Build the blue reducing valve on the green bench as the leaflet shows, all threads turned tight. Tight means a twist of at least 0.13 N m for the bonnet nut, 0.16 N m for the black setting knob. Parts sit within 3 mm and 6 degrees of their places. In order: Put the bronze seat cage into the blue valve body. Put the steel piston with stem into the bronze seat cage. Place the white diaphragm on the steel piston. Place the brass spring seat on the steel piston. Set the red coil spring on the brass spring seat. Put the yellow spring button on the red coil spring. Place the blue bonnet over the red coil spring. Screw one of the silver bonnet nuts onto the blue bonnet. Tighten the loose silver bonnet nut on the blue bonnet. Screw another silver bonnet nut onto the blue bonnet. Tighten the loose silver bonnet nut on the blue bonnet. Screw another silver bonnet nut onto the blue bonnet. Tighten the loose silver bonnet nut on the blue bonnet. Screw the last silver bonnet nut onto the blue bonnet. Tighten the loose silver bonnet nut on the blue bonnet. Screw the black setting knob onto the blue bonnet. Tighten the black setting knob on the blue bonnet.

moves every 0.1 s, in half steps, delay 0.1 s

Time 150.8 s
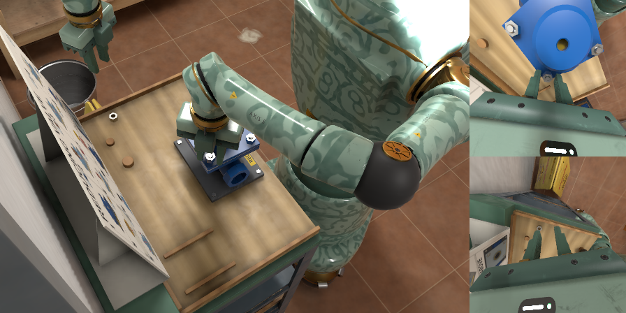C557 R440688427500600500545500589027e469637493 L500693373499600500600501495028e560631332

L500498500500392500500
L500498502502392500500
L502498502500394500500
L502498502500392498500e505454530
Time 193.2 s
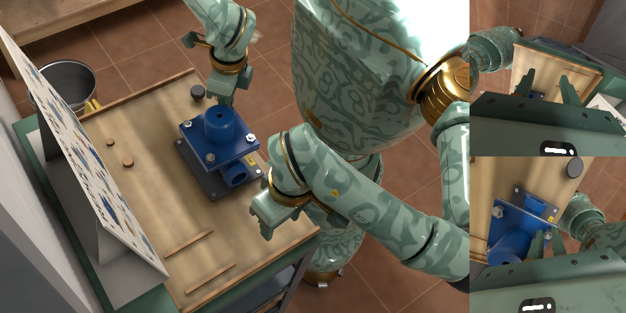C557 R508693404500600500552500585017e471637466 L530685335500600500421500438050e593655308

R500498498500616502500
R500498498500616502500
R500498496498616502500e494526496
R500498496498616502500
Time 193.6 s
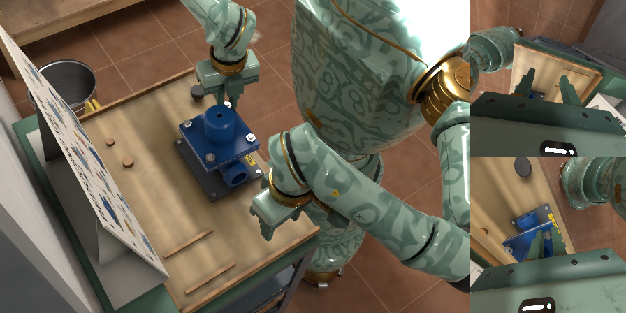C557 R508693404500600500600500502016e470641466 L530685335500600500421500438050e593655308

R500498496498616502500
R500498496498616502500
R498500496500618502500
R498500496500618502500
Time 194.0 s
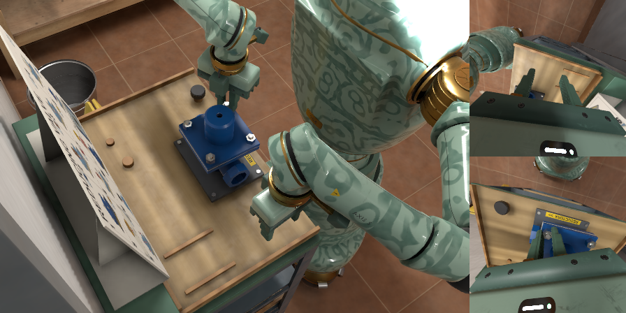C557 R508693404500600500573500432016e470646465 L530685335500600500421500438050e593655308

R498500498500618502500
R498500498500616502500
R498500498500616502500
R498500498500616502500e500532490
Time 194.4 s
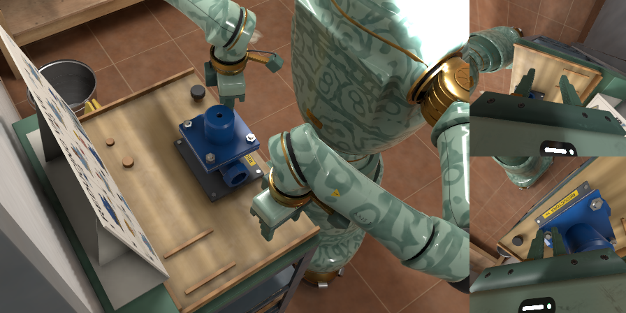C557 R508693404501600500492500400016e469652463 L530685335500600500421500438050e593655308

R498500500500618502500
R498500500500616502500
R498500500500616502500
R498500500500610502511
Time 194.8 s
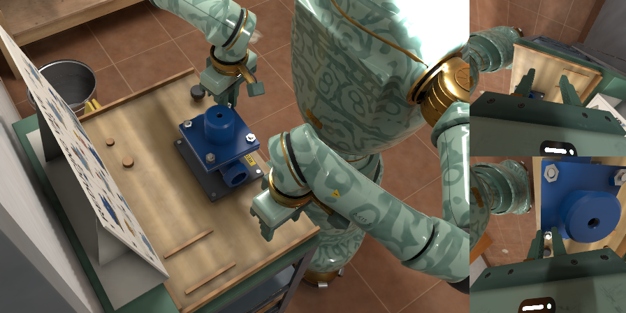C557 R508693404500600500418500443016e469658462 L530685335500600500421500438050e593655308

R500500500500568500500
hold
R502498502500502500500
hold
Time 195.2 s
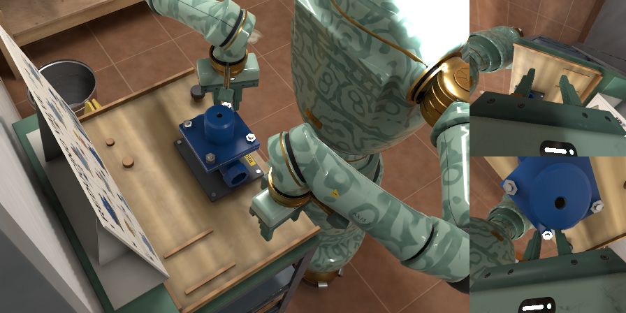C557 R508693404500600500402500482027e469661461 L530685335500600500421500438050e593655308

hold
hold
R500500500500450500500
R500500500500402500500
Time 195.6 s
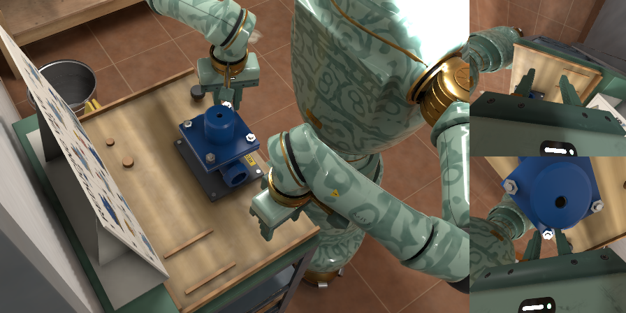C557 R508693404500600500406500467027e469659461 L530685335500600500421500438050e593655308

R500498502500386500500e498474508
R500498502500384500500
R500498500500382500500
R502500500500382498500
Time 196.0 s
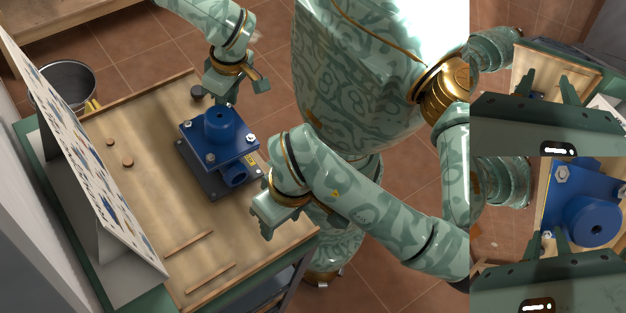C557 R508693403500600500466500406027e469653463 L530685335500600500421500438050e593655308

R502500502500386498500
R500498502500386500500
R500498500498384500500
R502498500498384498500
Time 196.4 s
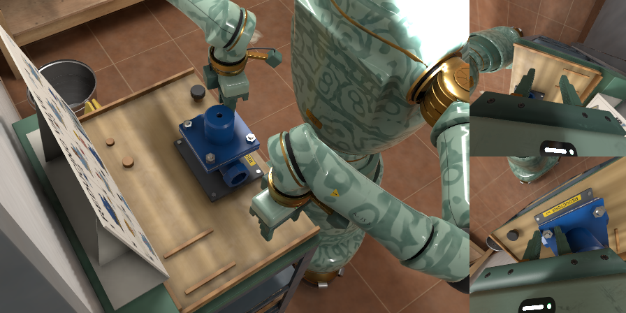C557 R508693403500600500551500414027e470646464 L530685335500600500421500438050e593655308

R502498502500384498500
R500498502500384500500
R500498500498384500500e502484506
R500500500500384500500
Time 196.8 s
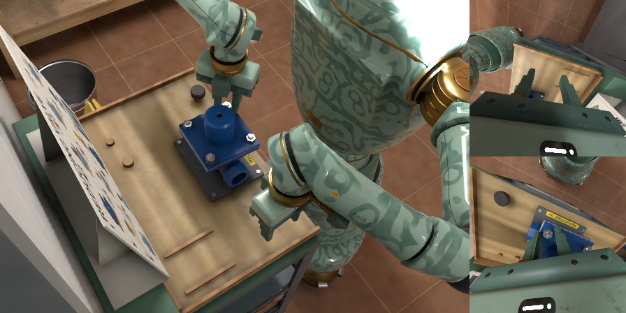C557 R508693404500600500599500485027e470642466 L530685335500600500421500438050e593655308

R500500500500382500500
R500498500500384498500
R500498502500384498500
R502500502500384500500
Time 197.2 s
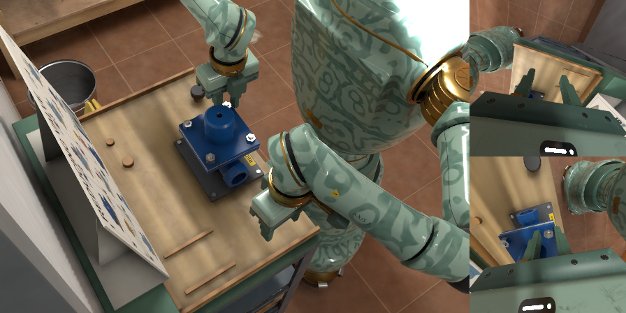C557 R508693404500600500573500568027e471637466 L530685335500600500421500438050e593655308

R502498500498386500500
R502498500500386498500
R500498502500384500500
R500500500500384500500
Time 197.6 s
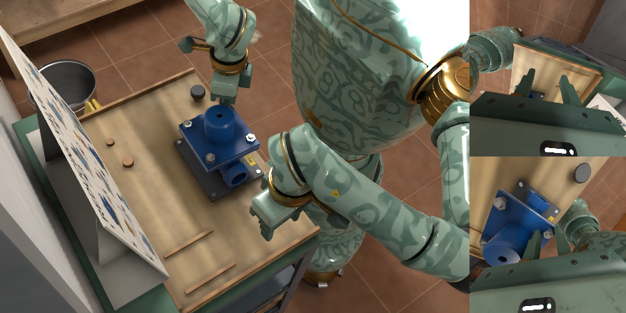C557 R508693404500600500483500599027e472633467 L530685335500600500421500438050e593655308

R500498500500384500500
R500498500500390498473
R500500502500432500500
R502500502500476500500
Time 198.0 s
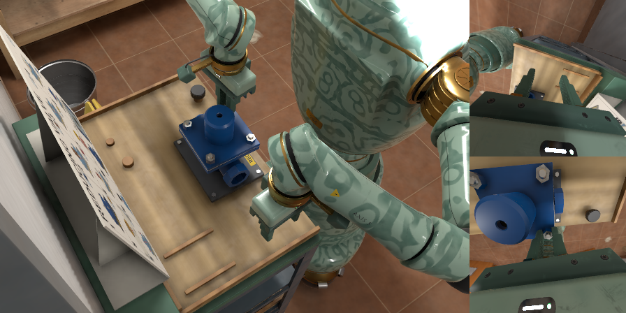C557 R508693403500600499428500569017e473631467 L530685335500600500421500438050e593655308

hold
R502500502500510500500
R502500502500550500500
R502500502500592500500e494516498
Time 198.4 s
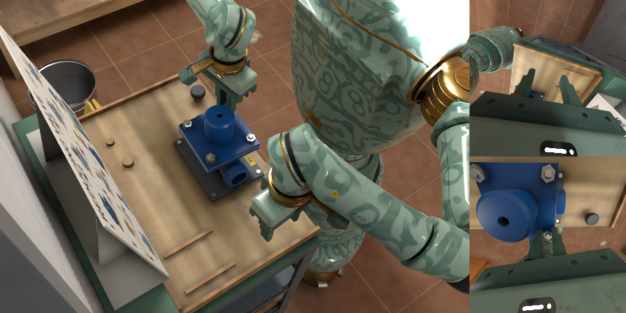C557 R508693404500600500448500585016e473632467 L530685335500600500421500438050e593655308

R502500502500612500500
R502500500500616500500
R502500500500616500500
R502500500500614500500
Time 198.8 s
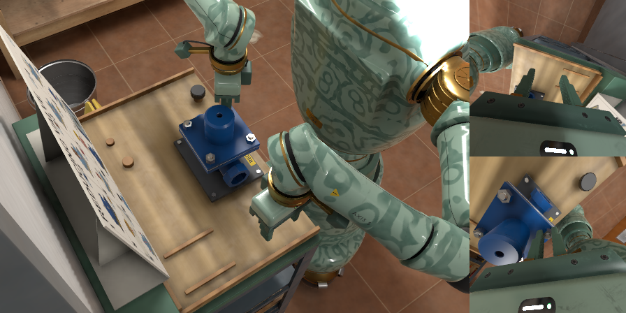C557 R508693404500600500521501598016e472635467 L530685335500600500421500438050e593655308

R502500498500616500500
R502500498500614500500
R502500498500614500500
R502500496500614500500
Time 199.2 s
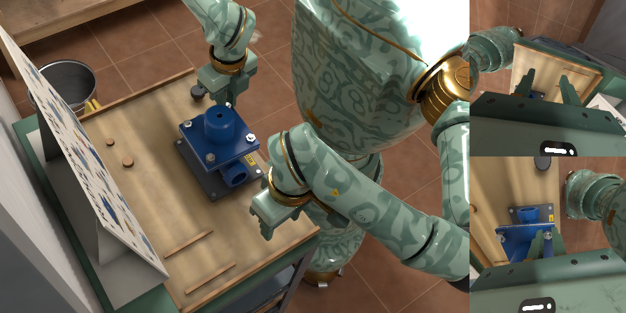C557 R508693404500600500593500537016e471638466 L530685335500600500421500438050e593655308

R500500496500614500500
R500500496500614502500e494528494
R500500496500614502500
R498500496498614502500
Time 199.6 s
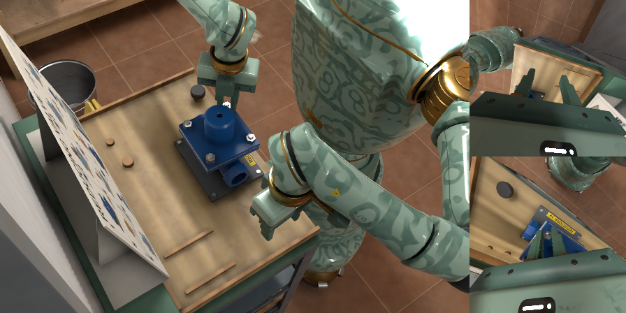C557 R508693404500600501593500462016e470643465 L530685335500600500421500438050e593655308

R498500496498614502500
R498500496500616502500
R498500496500616502500
R498500498500616502500
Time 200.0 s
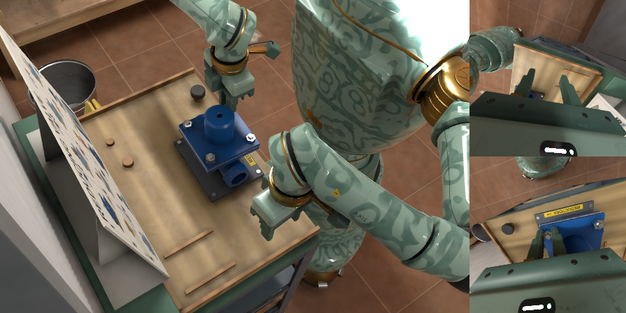C557 R508693404500600500531500405016e469648464 L530685335500600500421500438050e593655308

R496500498500614502500
R496500498500616502500
R496500500500616502500
R498500500500608502500
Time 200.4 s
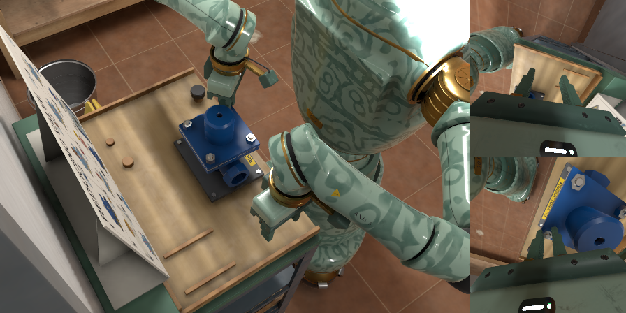C557 R508693404500600500447500415018e469654463 L530685335500600500421500438050e593655308

R500500500500568502500
hold
R500500498500504500500
hold
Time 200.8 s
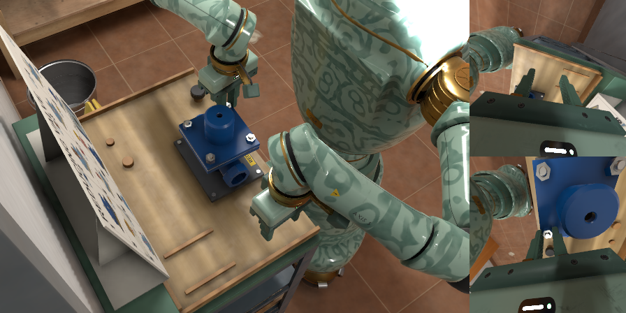C557 R508693404500600500424500435019e469655462 L530685335500600500421500438050e593655308

R500500498500500500510
R500500498500500500508
hold
hold
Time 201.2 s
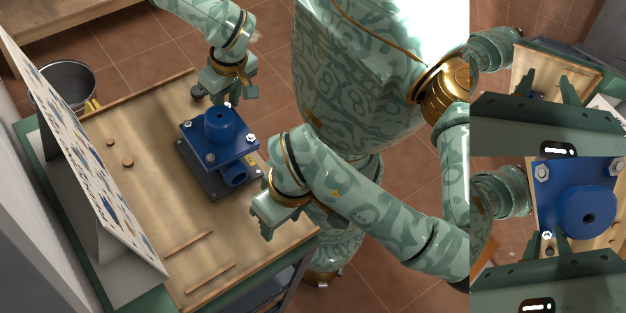C557 R508693403500600500424500435027e469656462 L530685335500600500421500438050e593655308

R502494502
R500470502500496500500
R498448506500490500500
R492456518500466500500e498474516
